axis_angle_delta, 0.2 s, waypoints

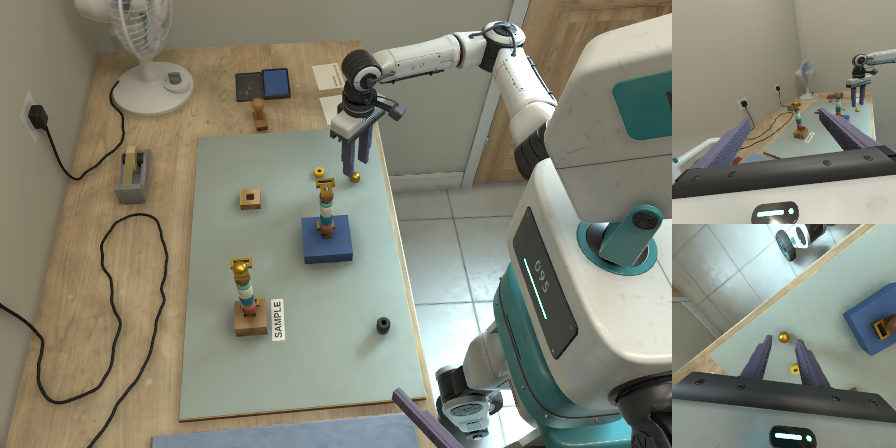R 338 -483 69, 0 0 -100, 71 71 0, 44. L 424 175 293, 56 -83 -7, -83 -55 -6, 128. Base. Camera 488 386 1015, -7 -60 -80, -99 11 1

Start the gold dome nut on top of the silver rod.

right position: 0.0 0.0 -2.2; rotation: 0.24 0.34 0.91 0.1
left position: 0.0 -0.1 0.0
base: 0.0 0.0 0.0
